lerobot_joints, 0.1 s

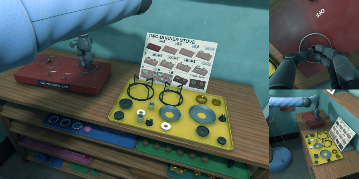R joints 89 16 -102 81 -78 1 96, 836 8 107, 0 0 -100, 51 86 0, 0, tips 0 -12 177, 15 12 177, -15 8 177. Torso joints 752. Base. Camera 14 -562 677, 75 24 -61, 33 -94 5
{"j1.pos": 89.1, "j2.pos": 15.6, "j3.pos": -102.2, "j4.pos": 80.8, "j5.pos": -77.7, "j6.pos": 0.9, "j7.pos": 96.4, "grip.pos": 0, "thumb_x.pos": 0.0, "thumb_y.pos": -11.7, "thumb_z.pos": 176.7, "index_x.pos": 15.2, "index_y.pos": 12.1, "index_z.pos": 176.9, "middle_x.pos": -15.2, "middle_y.pos": 8.4, "middle_z.pos": 177.3, "t1.pos": 752.1, "forward.pos": 0.0, "left.pos": 0.0, "turn_left.pos": 0.0}

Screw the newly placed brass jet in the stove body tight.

{"j1.pos": 87.2, "j2.pos": 15.5, "j3.pos": -99.6, "j4.pos": 80.4, "j5.pos": -79.4, "j6.pos": -0.9, "j7.pos": 119.9, "grip.pos": 0, "thumb_x.pos": 0.0, "thumb_y.pos": -7.1, "thumb_z.pos": 175.4, "index_x.pos": 15.2, "index_y.pos": 11.9, "index_z.pos": 177.2, "middle_x.pos": -15.2, "middle_y.pos": 8.2, "middle_z.pos": 177.1, "t1.pos": 756.1, "forward.pos": 0.0, "left.pos": 0.0, "turn_left.pos": 0.0}
